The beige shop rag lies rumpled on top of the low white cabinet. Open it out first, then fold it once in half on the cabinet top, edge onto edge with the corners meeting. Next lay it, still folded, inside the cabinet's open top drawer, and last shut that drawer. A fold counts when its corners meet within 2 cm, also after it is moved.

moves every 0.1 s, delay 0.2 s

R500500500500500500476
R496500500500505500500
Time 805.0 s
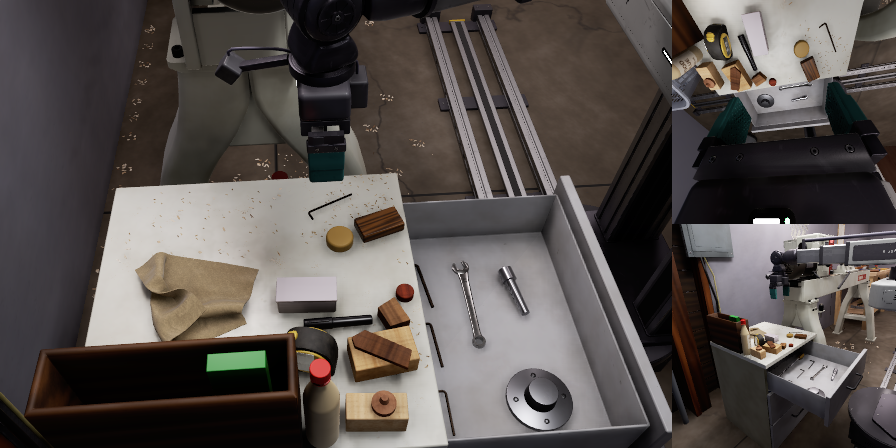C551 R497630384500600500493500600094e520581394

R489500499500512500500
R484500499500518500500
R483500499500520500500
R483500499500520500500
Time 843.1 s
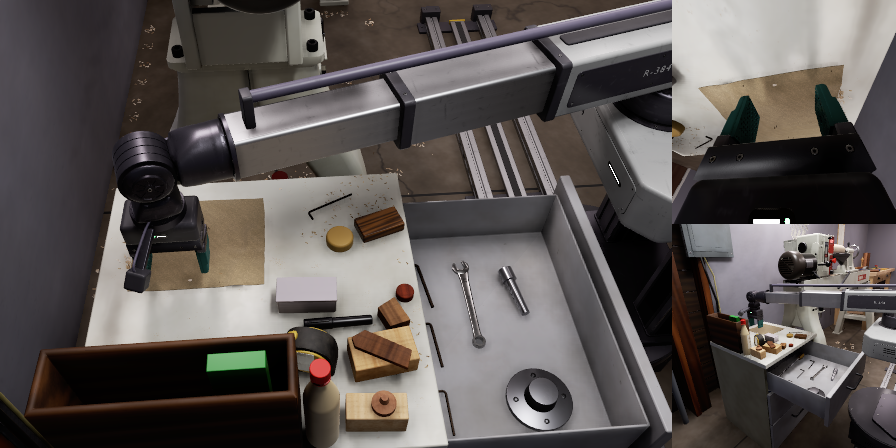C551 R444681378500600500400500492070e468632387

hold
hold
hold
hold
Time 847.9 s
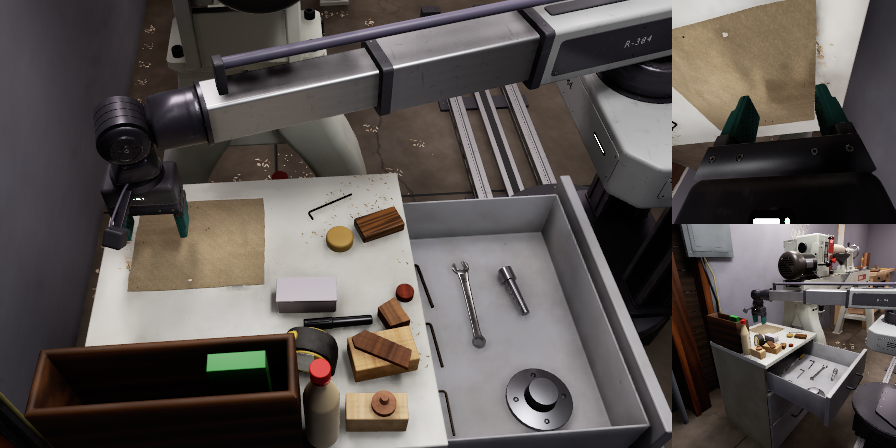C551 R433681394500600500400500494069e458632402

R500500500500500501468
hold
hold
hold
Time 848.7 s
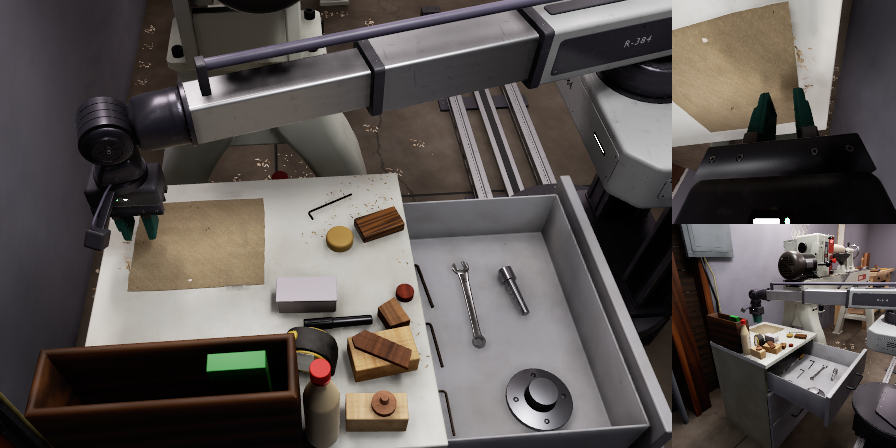C551 R429681394500600500400500494024e453632402

hold
hold
hold
hold
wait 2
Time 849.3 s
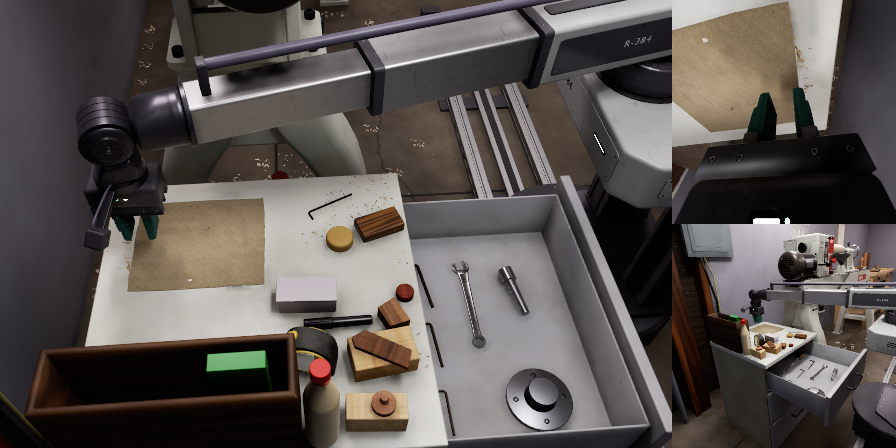C551 R429681394500600500400500494024e453632402

hold
hold
hold
hold
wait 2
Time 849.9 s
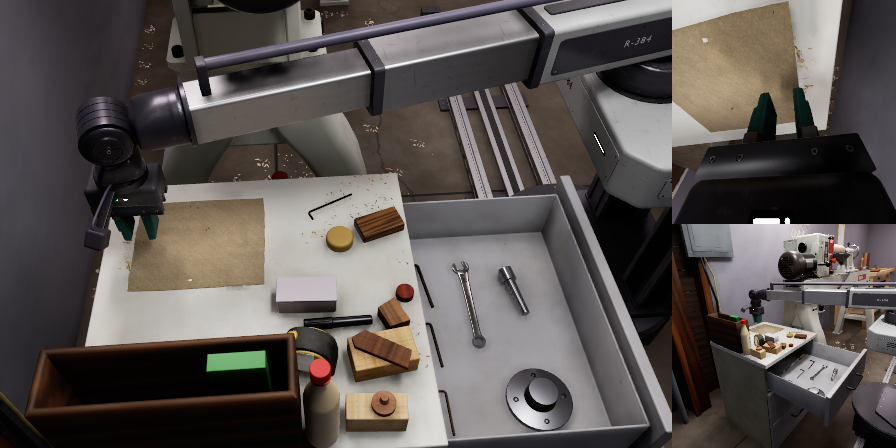C551 R429681394500600500400500494024e453632402

hold
hold
hold
hold
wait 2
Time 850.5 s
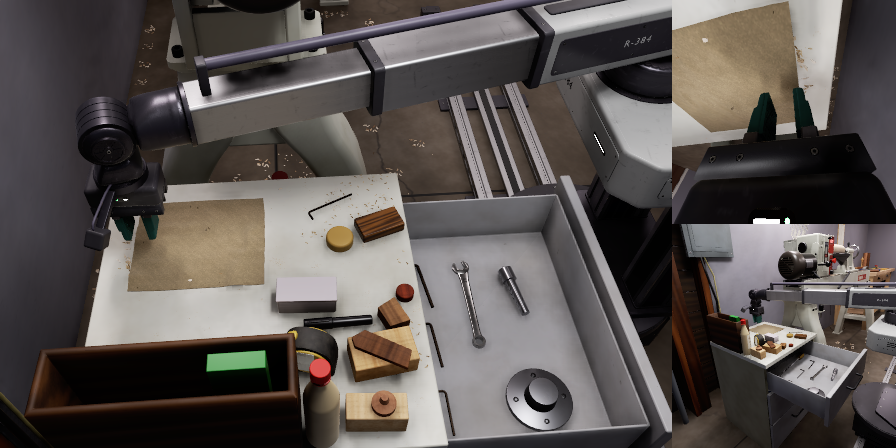C551 R429681394500600500400500494024e453632402

hold
hold
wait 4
R500504500e499504499
R500512500e499512499
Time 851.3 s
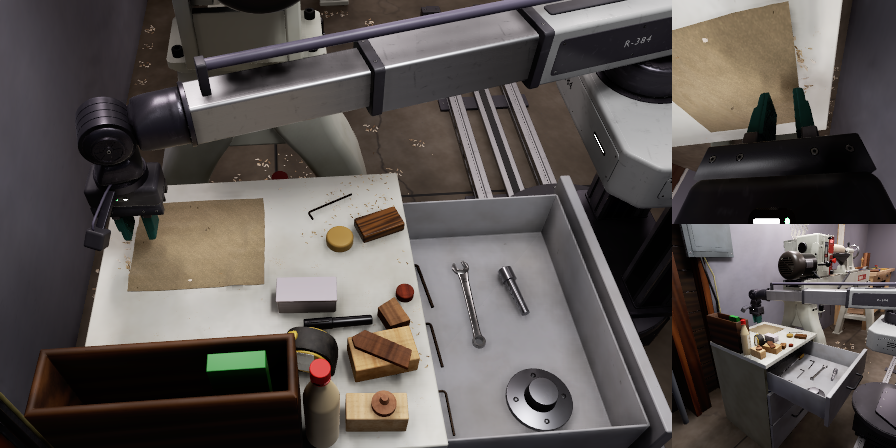C551 R429681394500600500400500494024e453632402

R500519500e499519499
R500522500e499522499
R500518500e499518499
hold
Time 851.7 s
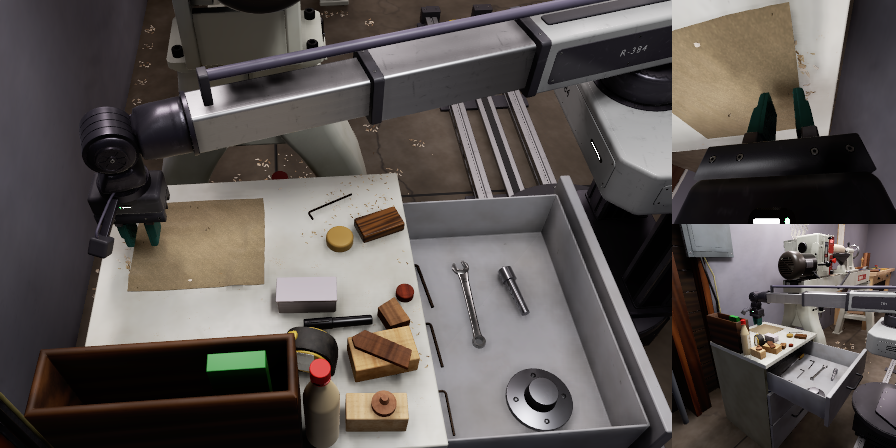C551 R429686394500600500400500494024e453636402

hold
R500499500
hold
hold
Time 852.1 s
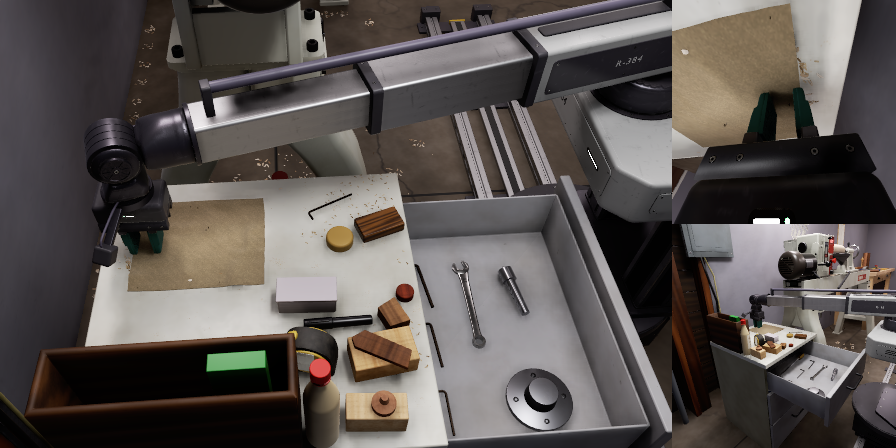C551 R429690394500600500400500494024e453641402

hold
hold
hold
R500501500
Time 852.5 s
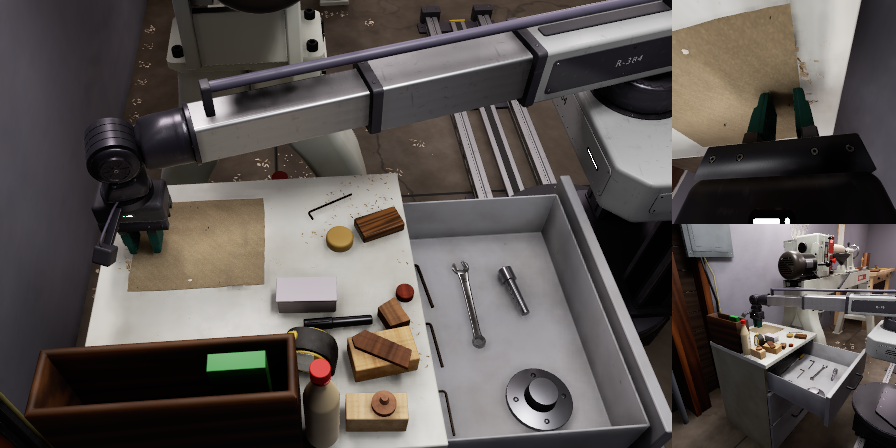C551 R429690394500600500400500494024e453641402

R500503500
R500503500
R500502500
hold
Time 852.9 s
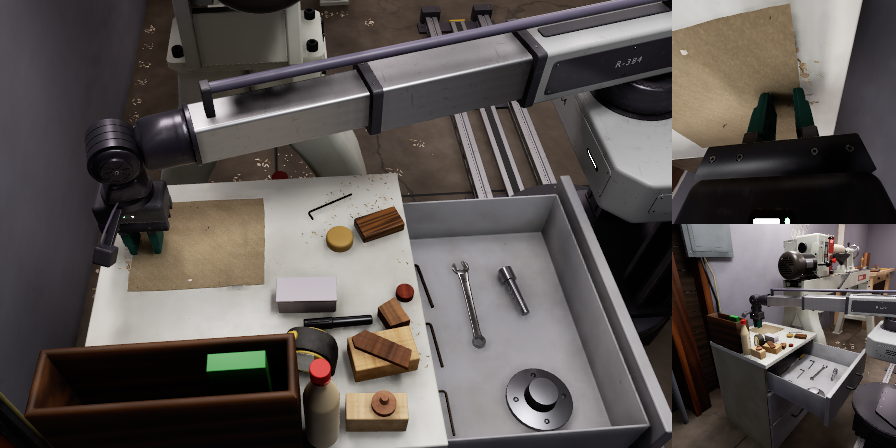C551 R429690394500600500400500494024e453641402

hold
hold
hold
hold
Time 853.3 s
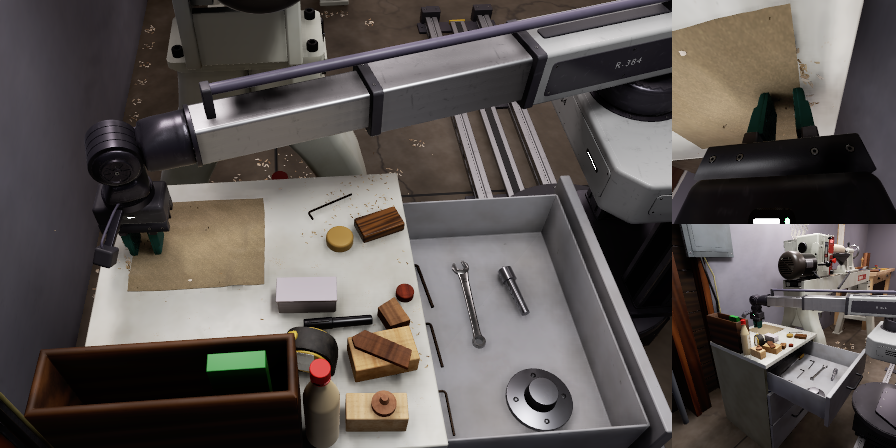C551 R429690394500600500400500494024e453642402

R500500500500500500490
R500500500500500500490
R500500499500500500490
hold
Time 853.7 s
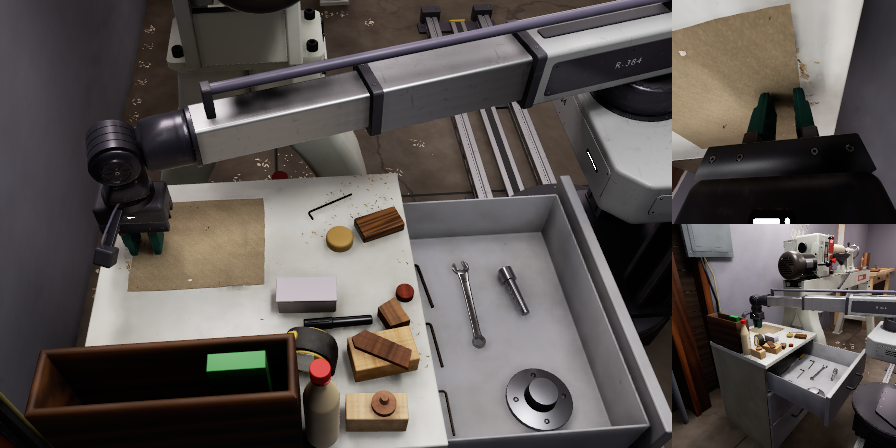C551 R429690394499600500400499494024e453642402

hold
R500500500500500499492
R500501500500500499493
R500501500500500500493
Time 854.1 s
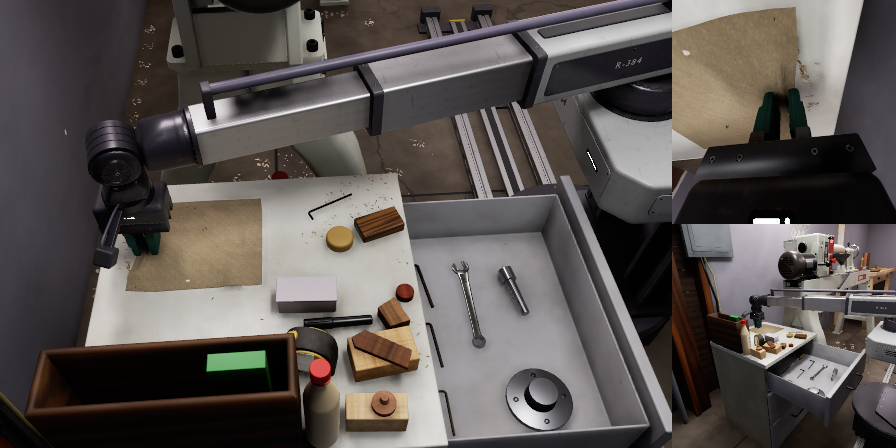C551 R429690393499600500400499494014e453642401

R500500500500500500493
R500500500500500500495
hold
hold
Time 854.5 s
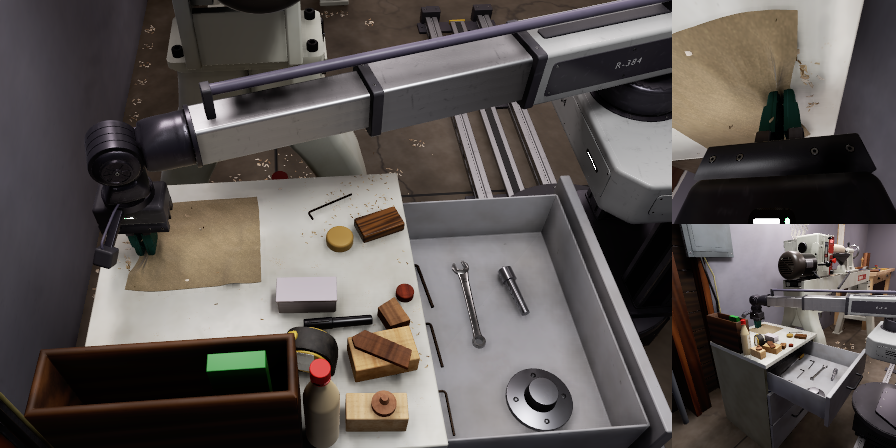C551 R429690393500600500400500494005e453642401

hold
R500501500500500500490
hold
hold
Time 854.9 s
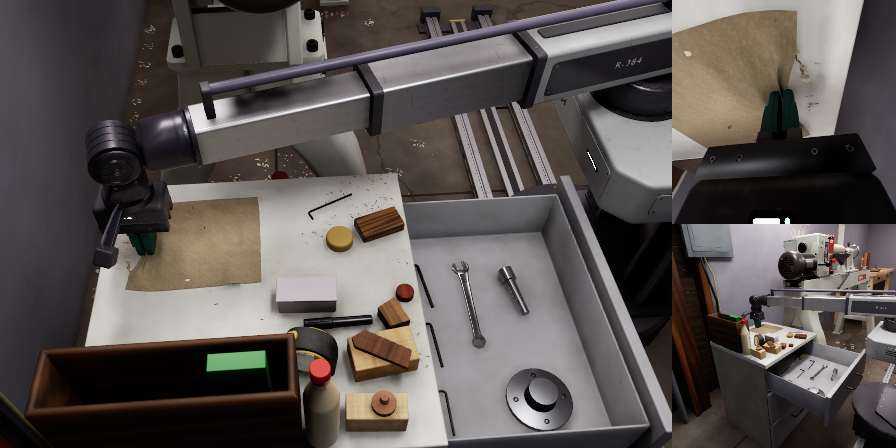C551 R429690393500600500400499494002e453642402

hold
hold
hold
hold
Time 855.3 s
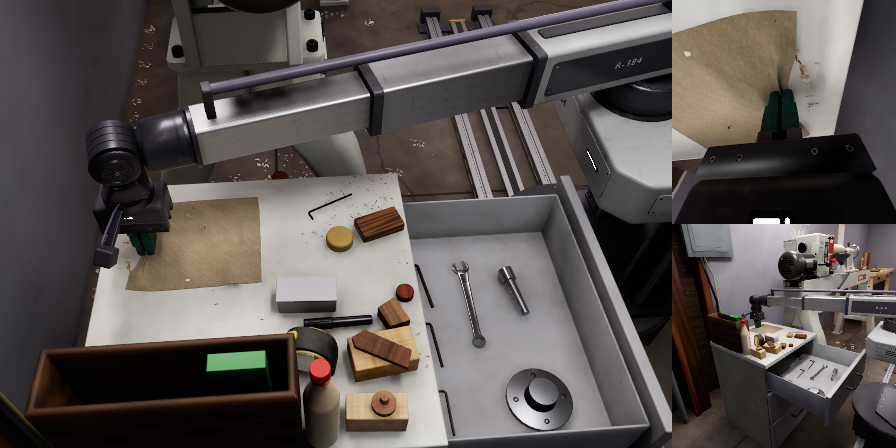C551 R429690393499600500400499494002e453642401

hold
R502500500500500507500
R504499500499500515500
R506496500499500521500
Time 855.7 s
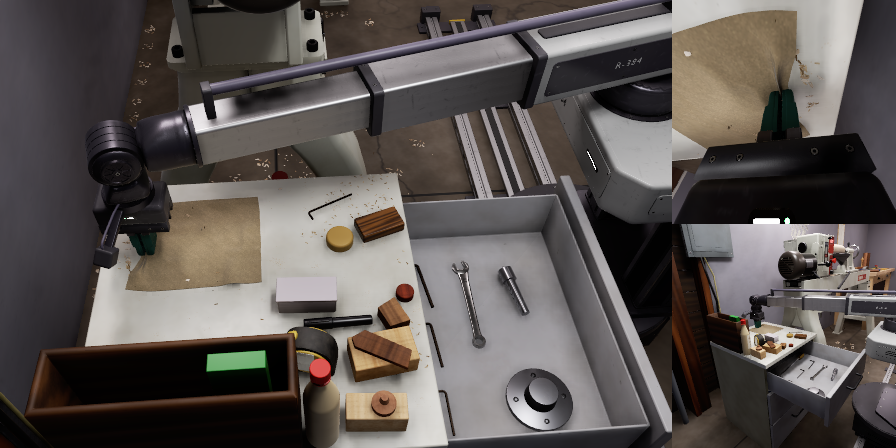C551 R429690393499600500400499494002e453642401

R506493501498500522500
R507490501498500522500
R508487501498500522500
R510485500499500522500
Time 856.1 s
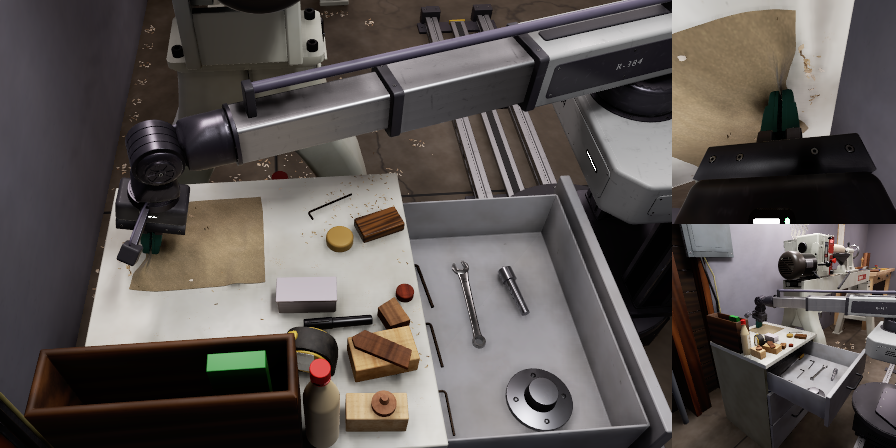C551 R431689394473596498404472494002e466642403

R512482501499500521500
R515480501499500521500
R519479502499500521500
R527479502499500520500
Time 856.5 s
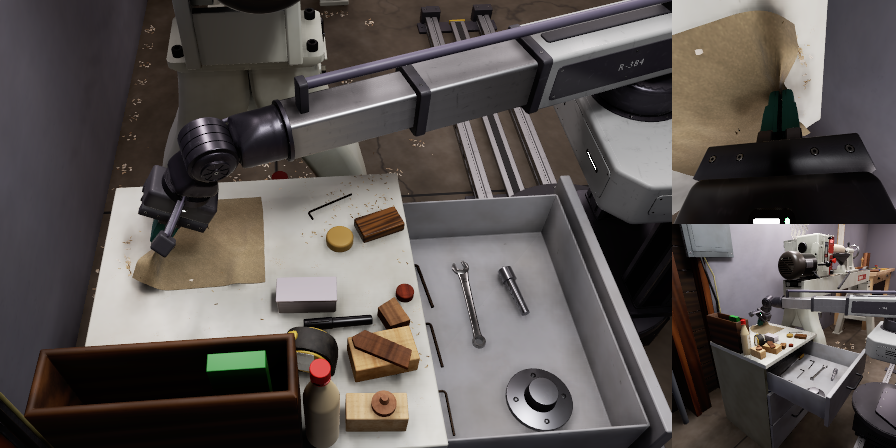C551 R435683394446584497416446495002e483642404

R535482502499500516500
R543492502499500507500
R545504503500501497500
R538515502501500488500
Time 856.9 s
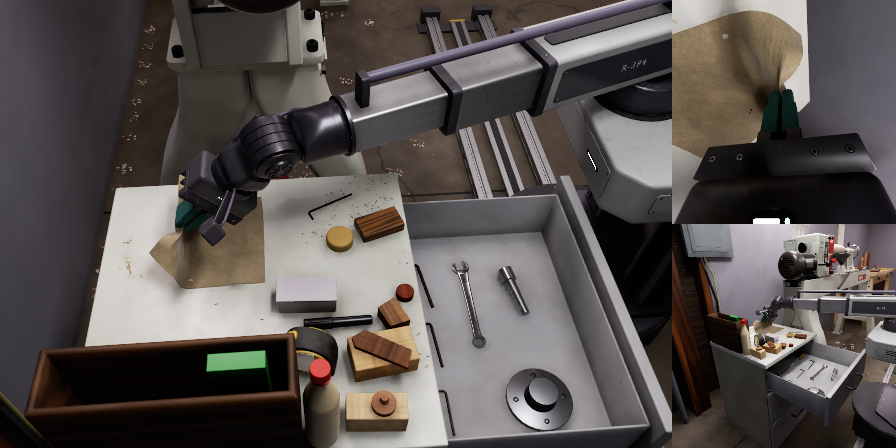C551 R447675395428569496431428496002e502642406

R528521502501500482500
R520523501501500479500
R515520501501500479500
R508513501501500485500
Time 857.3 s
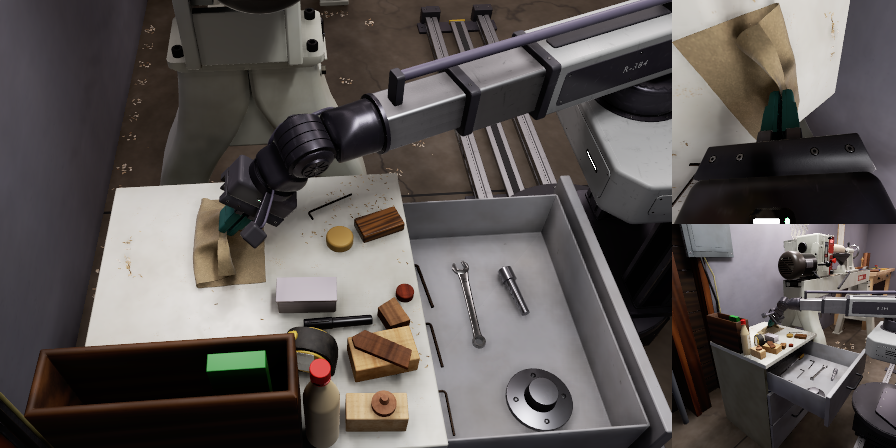C551 R461681395440580496420440495002e513642408

R503506500
hold
hold
hold
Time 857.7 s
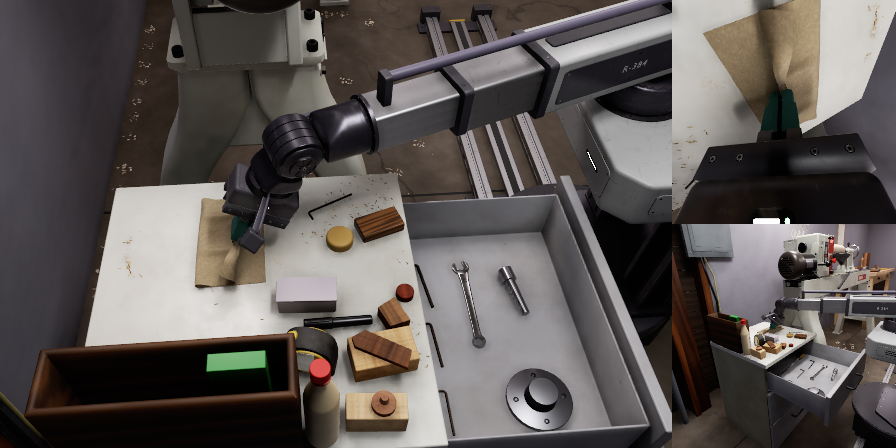C551 R464685396454588497412453495002e510642407

hold
hold
hold
hold
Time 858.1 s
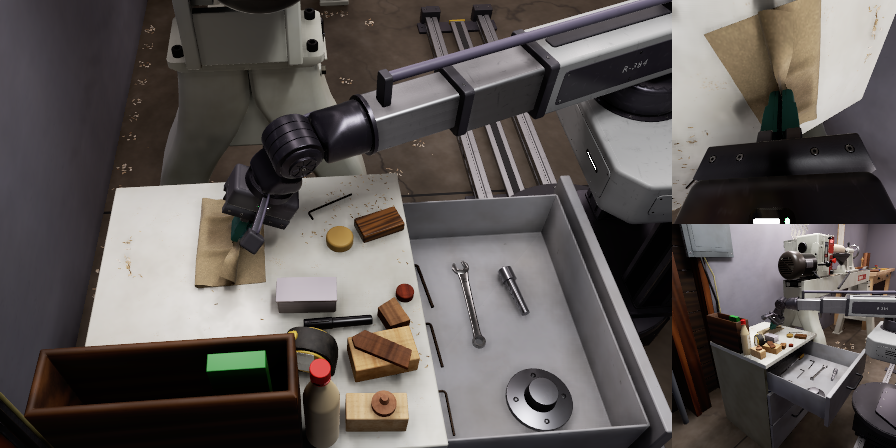C551 R464685395454589497412454495002e509642407

hold
hold
hold
hold
